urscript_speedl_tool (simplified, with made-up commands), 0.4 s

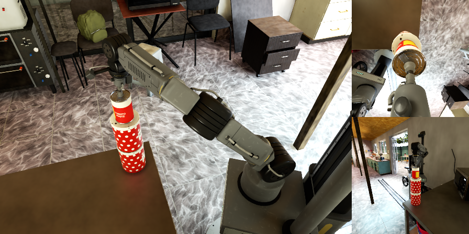R -203 570 697, -14 99 6, -54 -12 84, 40. Base. Camera 998, 0 70 71, 100 0 0

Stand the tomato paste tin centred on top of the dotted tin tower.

speedl(in_tool([0.002, 0.004, -0.067, -0.07, 0.05, 0.00]), a=5)
rq_move(0)
set_base([0.000, 0.000, 0.000])
